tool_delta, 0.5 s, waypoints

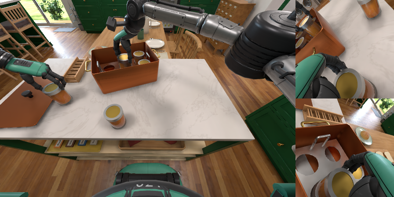R -116 264 462, -1 100 -1, -76 0 65, 62, tips 16 7 125, 24 84 125, 7 83 126, -10 43 56, -22 41 51. L -428 320 308, 0 100 1, -97 1 -25, 62, tips 15 -8 124, 24 -86 126, 6 -85 125, -10 -40 58, -21 -40 53. Base. Head 0 43. Camera 417, 0 79 61, 100 0 0

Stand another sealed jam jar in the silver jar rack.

R499499541500500500485t502534494i499481498m500484497r500499500l500500500 L500500482500500500485t503466494i498517499m500517497r500499499l500499499 B500500500
